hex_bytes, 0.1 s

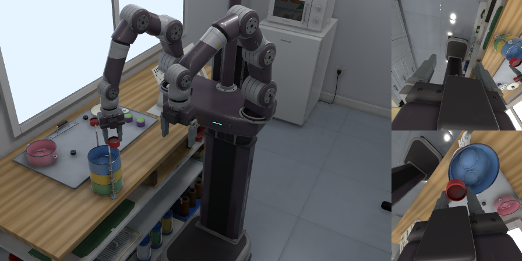R -291 959 1332, 1 100 1, -91 1 -41, 44. L -26 787 1113, 0 100 0, -86 0 51, 94. Base. Camera 1174, 2 56 83, 100 -4 0

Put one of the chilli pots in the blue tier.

84D8718208057FD80E976800800800800800800000800800800
